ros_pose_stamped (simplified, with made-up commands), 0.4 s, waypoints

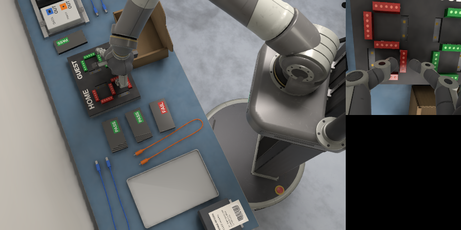R 639 -2 70, 21 10 -97, 61 -79 5, 20, tips 0 -23 176, 30 120 161, 0 20 178, -30 122 160. Camera 285 505 1365, 8 -30 -95, -97 -25 0
pose: {position: {x: 0.6388, y: -0.0023, z: 0.0700}, orientation: {x: -0.939, y: -0.322, z: -0.118, w: 0.013}}
gripper: {position: 0.0198}
thumb: {thumb_x: 0.0000, thumb_y: -0.0228, thumb_z: 0.1760}
index: {index_x: 0.0303, index_y: 0.1200, index_z: 0.1612}
middle: {middle_x: 0.0000, middle_y: 0.0203, middle_z: 0.1780}
ring: {ring_x: -0.0303, ring_y: 0.1218, ring_z: 0.1596}

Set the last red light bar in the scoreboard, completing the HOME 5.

pose: {position: {x: 0.6299, y: -0.0032, z: 0.1316}, orientation: {x: -0.939, y: -0.323, z: -0.118, w: 0.013}}
gripper: {position: 0.0209}
thumb: {thumb_x: 0.0000, thumb_y: -0.0229, thumb_z: 0.1757}
index: {index_x: 0.0303, index_y: 0.1233, index_z: 0.1579}
middle: {middle_x: 0.0000, middle_y: 0.0204, middle_z: 0.1779}
ring: {ring_x: -0.0303, ring_y: 0.1245, ring_z: 0.1574}
